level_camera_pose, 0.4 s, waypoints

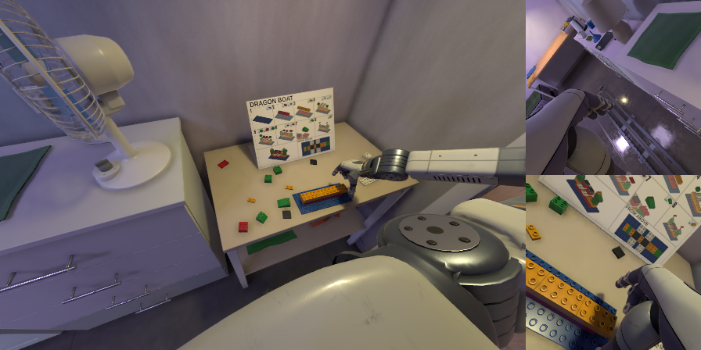R 308 528 429, 0 100 0, -29 0 96, 69, tips 15 -11 123, 16 103 125, 6 44 75, -10 40 66, -21 39 59. L -344 79 41, -1 100 -6, 100 2 4, 96, tips 15 12 123, 21 -106 124, 4 -106 125, -13 -107 122, -28 -104 102. Base. Head -29 48. Camera 601, 0 74 67, 100 0 0
R577632357500600500471500596069t500500500i500500500m500500500r500500500l500500500 L414520260499600494600502504096t500500500i500500500m500500500r500500500l500500500 B500500500 E500500

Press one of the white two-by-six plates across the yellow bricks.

R583634366500600500469500595038t501522490i500477485l500500499
